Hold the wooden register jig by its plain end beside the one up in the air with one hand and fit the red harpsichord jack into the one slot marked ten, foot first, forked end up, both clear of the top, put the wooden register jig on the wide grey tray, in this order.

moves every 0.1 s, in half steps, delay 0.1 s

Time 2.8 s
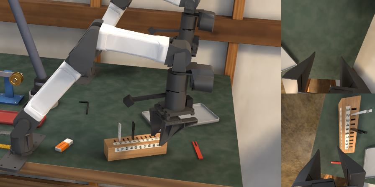C525 R524665535503600499455502589049 L540660673498600500522500598075

R538514517498458498500
R536514516498458498497
R538516517498458498500
R537518519498458498496
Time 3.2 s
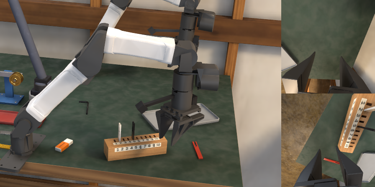C525 R531667539505600500432504573042 L540660673498600500522500598075

R540516517498458498500
R538516517496458497496
R538514515496458497500
R538514517496458497500
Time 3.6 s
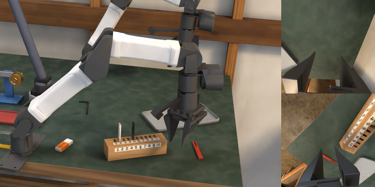C525 R538670542507600499416506554038 L540660673498600500522500598075

R540514515498458498500
R538514515496458497500
R540514515496458497500
R538516517496458497497
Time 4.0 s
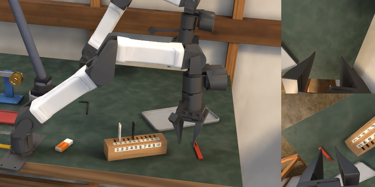C525 R547672545510600500404510524038 L540660673498600500522500598075

R538516517496458497500
R536516516496458499500
R534514516496464499500
R526514513498472500500
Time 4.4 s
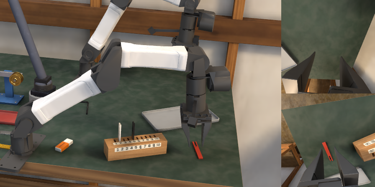C525 R553674547512599500401512501035 L540660673498600500522500598075

R515510509498482500500
hold
R502504502500496502500
hold
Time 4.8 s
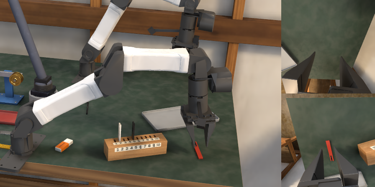C525 R555675548512599500401512493035 L540660673498600500522500598075

hold
R500504502500500500496
R502510502500500498500
R503518505
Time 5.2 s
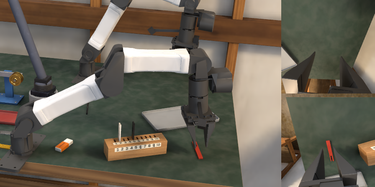C525 R555677548512599500401512493031 L540660673498600500522500598075

R504520501500500498500
R503518505
R502516502
R500512500
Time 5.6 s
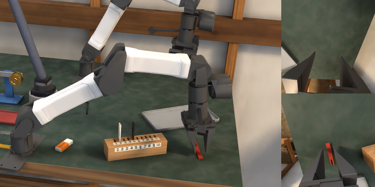C525 R555682548512599500401512493031 L540660673498600500522500598075

R500510502
R499508504500500498496
R502504502
R502504502500500500469
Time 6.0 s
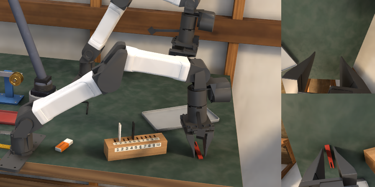C525 R555683548512599500401512493027 L540660673498600500522500598075

hold
hold
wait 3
R502476502
R497450506502502498500 L499500496498500500496
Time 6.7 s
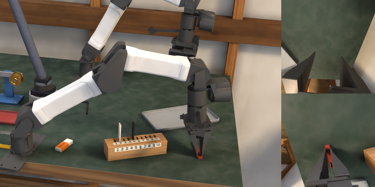C525 R555681548512599500401512493012 L540660673498600500522500598075

R477438516511512498500 L490498474492500497500
R448440528518524499500 L481496448485502495493
R431442537522532500500 L472494418473504493500
R430444543525534496500 L469492401467504492493
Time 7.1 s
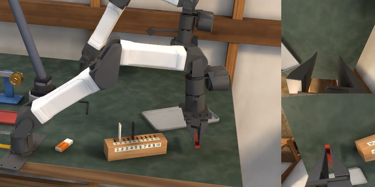C525 R547671553513599509401512508012 L537660664501599490523510597064

R432456543525532494500 L466490395465506492500
R432470541525532496500 L464490390463508493494
R432482539525534498500 L465492388462508497500
R433488537525534498500 L465492388461510501493
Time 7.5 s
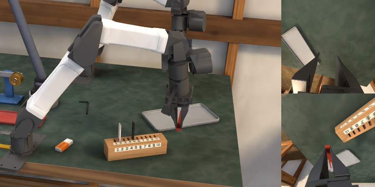C525 R534664560519596521406511532012 L530658643503594466528532590051

R431488537525534496500 L467490387463512502500
R430486539527534497500 L467488387463514504493
R430486541527534497500 L465486388462516506500
R428490540525534496500 L460486390464516508497
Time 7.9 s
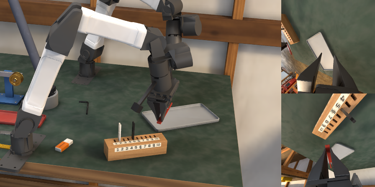C525 R520662568526591533416505555012 L524656621498582443535554576037

R426496538525534496500 L458488389468518511500
R428502538525532498500 L460490390469520513500
R430510539527532499500 L464492394469522515500
R433516537525532498500 L466492403471522513500
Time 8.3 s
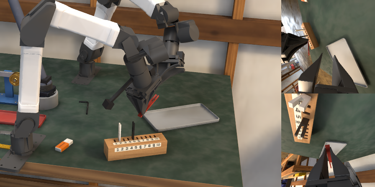C525 R508661574535585539429497570012 L518654602486569429539570560034

R442516528521526498500 L471492422478518512500
R460512521514520498500 L479492444482514509500
R478506512508512499500 L487496467
R491502505504504499500
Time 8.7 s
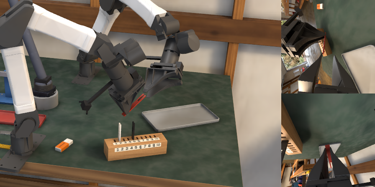C525 R497664579542580543442487581012 L513652587473556422540580544034

hold
hold
L494500489494504499500
L489500480490508498496
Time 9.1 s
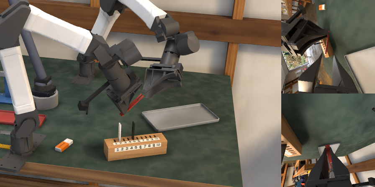C525 R497664579543579544442487581012 L512652587473556422540581544034

L482510477492508499500
L473520479496504501495
L467526480
L466528484
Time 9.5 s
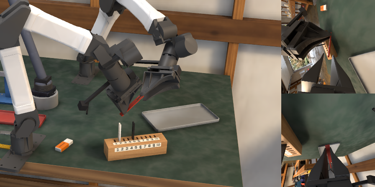C525 R497664579543579544442487581012 L509654583470552420542582538026

L470522485
L476514488
L485504491500500498474
hold
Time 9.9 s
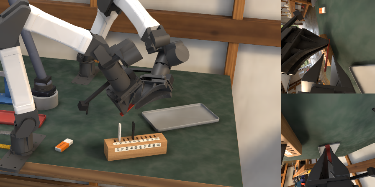C525 R497665579543579544442487581012 L503658580469552420541583538004

L500500500500500498500
hold
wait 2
R500498502500500500518
hold
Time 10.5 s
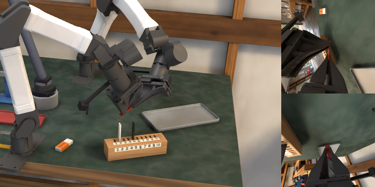C525 R497665579543579543442487581013 L503659579469552420541583538003

hold
hold
R489500492
R468504476
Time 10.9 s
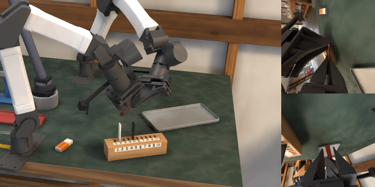C525 R496665578543579543442487581030 L503659579469552420541583538003

R454486461498502500526
R460450452496506501500
R475412455496510501540 L500496510499500494500
R485390457496512501523 L503490527501498484500
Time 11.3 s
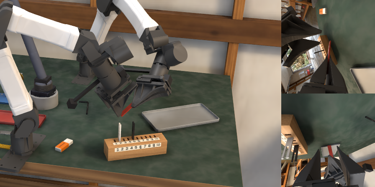C525 R490656571544581540446488583070 L503659580470553420542582538003

R486402443491518503500 L507480544503496474500
R480436415487526504500 L512468557504492464500
R476490402485530505500 L515464566507492461500
R481542409485528505500 L512466569509492459500
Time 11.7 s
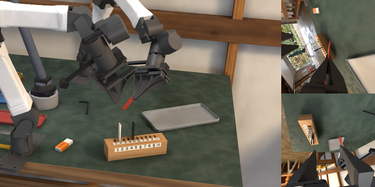C525 R486644556547584526460494591074 L505653590485560421557570543003

R490580429487520504500 L512470569511492459500
R494602444491516503500 L512470573513492460500
R495596461494512501500 L514468573513494462500
R495580473496508501500 L513466575513494462500
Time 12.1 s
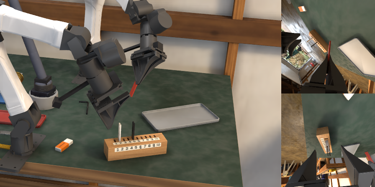C525 R485661544548587515471499596074 L507647604507567426571549551003

R497552483 L512466573515494462500
R498526489498502500500 L511464575517494462500
L517464576519492463500
L515464576521492463500
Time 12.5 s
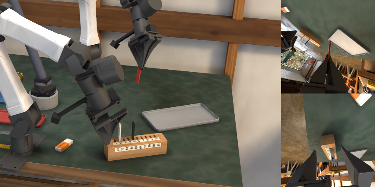C525 R485668542548587513472501596074 L511639620530571436578519559003

L513470567518494467500
L509476554515496474500
L504486535511496486500
L501492518
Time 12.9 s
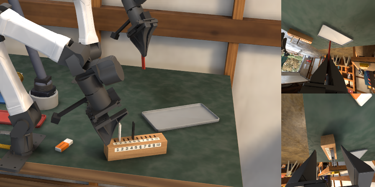C525 R485668542548587513472501596074 L512635629543571444578502563003

L499496506502500498500
hold
L500494500
R504512501
R514530502500502500500
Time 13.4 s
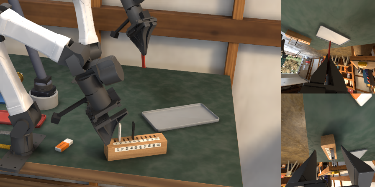C525 R485668542548587513472501596074 L512635630543571445578502562003

R518544503500502500495
R517550507
R515548507500500502496
R512544502
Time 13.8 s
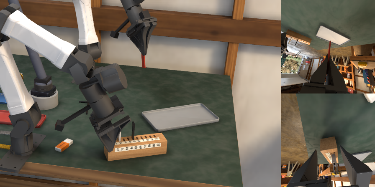C525 R488677543548587513473501596065 L512635630543571445578502562003

R506532499
R500518500
hold
hold
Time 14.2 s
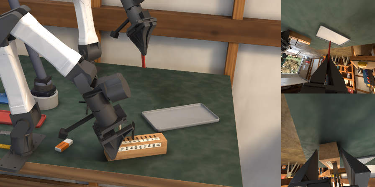C525 R489681543548587513473501596065 L512635630543571445578502562003

R498504500500500500460
R498504500500500500460
R498504502500500502460
R498502500500500502490
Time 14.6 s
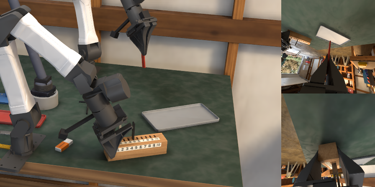C525 R489681543548587513473500596049 L512635630543571445578502562003

R498502498500500502490
R498502500500500502490
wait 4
R504472501500500498500
R509442506499498494500
R518418525500494488500
R529408554501488482500
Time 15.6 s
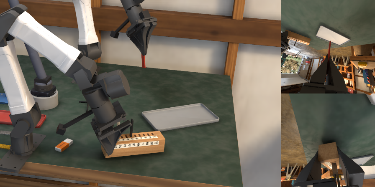C525 R487675545545588514472500596049 L512635630543571445578502562003

R532422587503482480500
R524446608505478483500
R519462621505476485500
R521466625504476487500
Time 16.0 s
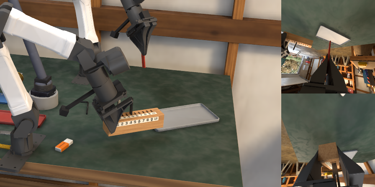C525 R487667566545587521458500591049 L512635630543571445578502562003

R524468630506476487500
R524470630508478487500
R521468634510478488500
R518466631510478488500 L498496498
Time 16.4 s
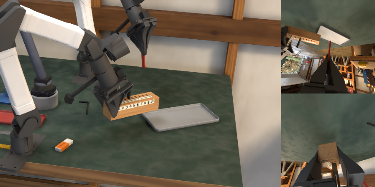C525 R487666586541587527446499584049 L512635630543571445578502562003

R518466615510480488500 L488504490498500498500
R518470593510486488500 L477514480
R520472562510492488500 L470520476
L473518481498500500500
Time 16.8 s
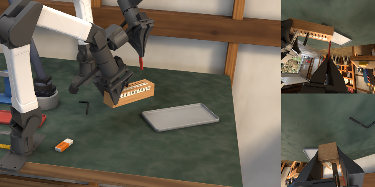C525 R486665601538587532438499578049 L508637626543571444578502562003

L484510489
L493504495
hold
R523474520
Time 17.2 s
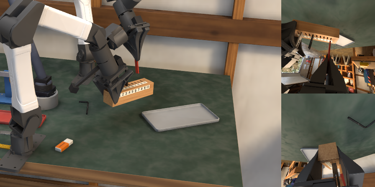C525 R486665601538587532437499578049 L506638625543570444578502562003

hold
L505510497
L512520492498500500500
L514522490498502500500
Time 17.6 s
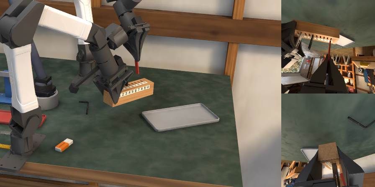C525 R486665601538587532438499578049 L507641624543570443578502562003

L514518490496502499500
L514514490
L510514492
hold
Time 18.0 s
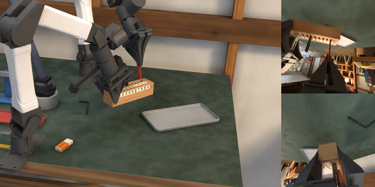C525 R486665601538587532438499578049 L509643622543569442579503562003

L502504498
hold
hold
L502500498496502497500
L502498498495502495500
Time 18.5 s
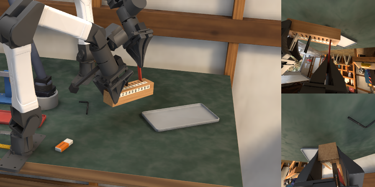C525 R486665601538587532438499578049 L510643622543569442579503562003

L502500500
L504498501496500497500
hold
L502500500498500498500
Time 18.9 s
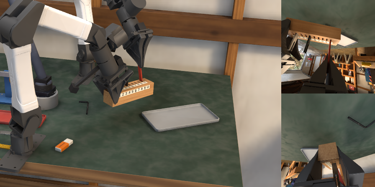C525 R486665601538587532438499578049 L510643622544566440579503561003

hold
hold
L502502500
L502506500
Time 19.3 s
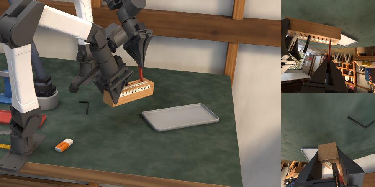C525 R486665601538587532438499578049 L510643622544566439579503561003

L502508500
hold
L500504502
hold
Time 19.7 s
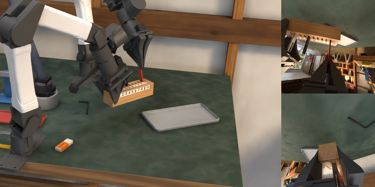C525 R486665601538587532438499578049 L510644622545565439579503561003

hold
L497504506
L494506509
L494506509500500502500
L495508507
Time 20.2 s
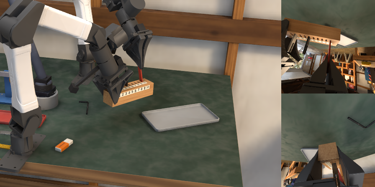C525 R486665601538587532437498578049 L510644623545565439579503561003

L497510504507500507500
L500512502514500513500
L500514498517500517500
L500516498517500517500
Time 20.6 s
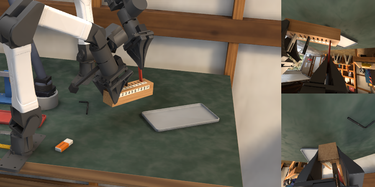C525 R485665601538587532437498578049 L511645622540571443579504561003

L501518496515500517500
L503518494515500517500
L503518496514500515500
R528472523 L500518498510500510500
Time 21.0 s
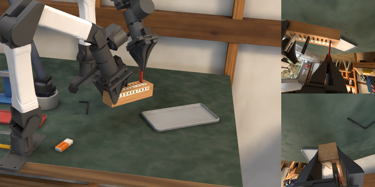C525 R485665601537587531438499578049 L512647620535578448579506561003

hold
L498510502503500505500
hold
hold
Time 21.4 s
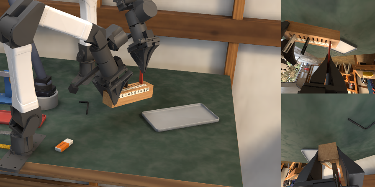C525 R485666601537588531438499578049 L512648620533579449579506561003

L496510499501500506500
L496514497499500508500
L492512497
L490508498499500504500
L495508505
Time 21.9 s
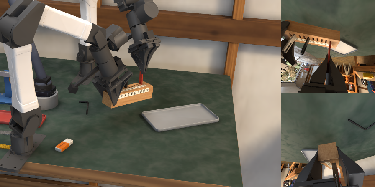C525 R485666601537588530438499578049 L511649620532579448578508561003

L497510508499500504500
L493512503
L490516500503502505500
L492514501503502505500
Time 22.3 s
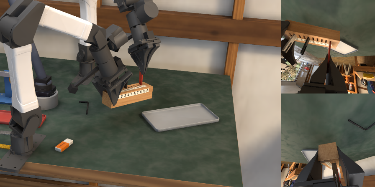C525 R485666600536588530438499578049 L511649619531579447579509561003

hold
hold
L497506504503500505509
L501500506505500505500
L499500504505500507509
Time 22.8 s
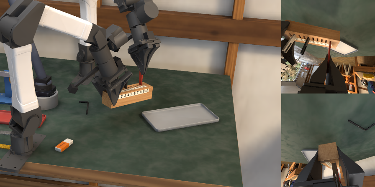C525 R485666601537588530438499578049 L512649620531580449578509562004

L499504504505500507509
L497508504
L496512501502500502509
L494512501
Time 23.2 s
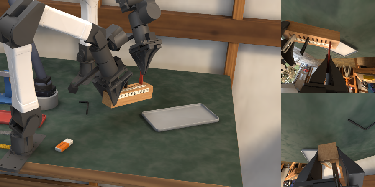C525 R485666601537588531438499578049 L512650620530581449578510562004

L495512503500502500500
L495512503
L495516503502500500500
hold
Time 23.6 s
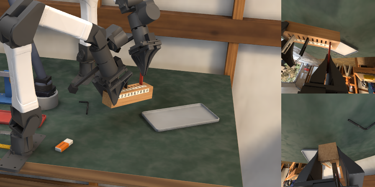C525 R485666600537588530438499578049 L512651619531580448579509561004

hold
hold
L499504506500500502500
L503498507498500502500
L501500504499500504500
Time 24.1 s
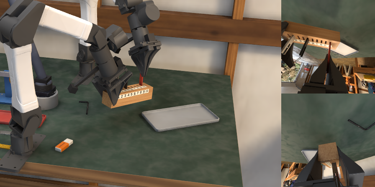C525 R485666601537588530438499578049 L512650620530579447578511561004

L501504504501500504500
L501508504504500503500
L497512504
L494512501502500500500
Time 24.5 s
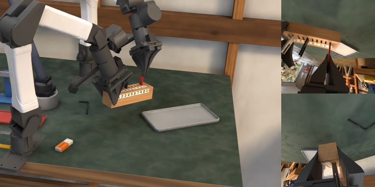C525 R485666601537588531438499578049 L512651620529580447579511561004

L494512499500502500500
L492512501
L494514501500500502500
hold
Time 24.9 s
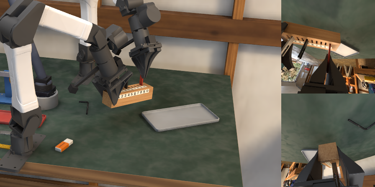C525 R485666601537588530438499578049 L512653619530579447579512561004

hold
hold
L499502504504500503500
L503502507
L501502504505500505500
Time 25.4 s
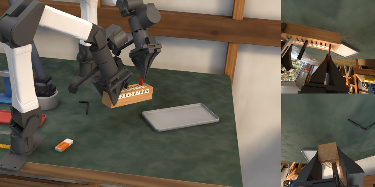C525 R485666601537588531438499578049 L513653620529580447579511561004

L499506504
L499510504
L497514504
L496514501502502502500
